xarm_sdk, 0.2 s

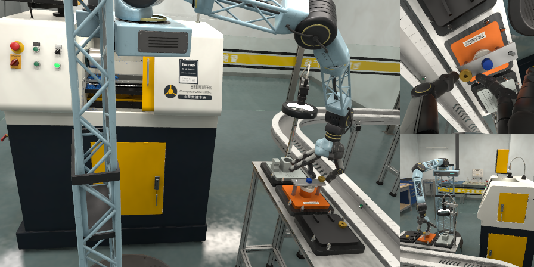R 812 -85 110, 0 1 -100, -77 64 0, 37, tips 0 -31 176, 30 125 157, 0 29 178, -30 125 157. Base. Camera -124 -1000 799, 34 84 -42, 94 -33 9
arm.set_servo_cartesian([812.3, -85.3, 110.3, 179.8, 0.5, -130.1])
arm.set_gripper_position(206)
arm.move_thumb(0.0, -31.1, 176.0)
arm.move_index(30.3, 124.8, 156.9)
arm.move_middle(0.0, 29.1, 177.8)
arm.move_ring(-30.3, 124.6, 156.8)
base.move(0.0, 0.0, 0.0)

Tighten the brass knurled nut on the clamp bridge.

arm.set_servo_cartesian([811.4, -88.8, 109.6, 179.7, 0.5, -130.8])
arm.set_gripper_position(185)
arm.move_thumb(0.0, -27.6, 176.0)
arm.move_index(30.3, 124.4, 157.3)
arm.move_middle(0.0, 26.6, 177.8)
arm.move_ring(-30.3, 124.5, 156.9)
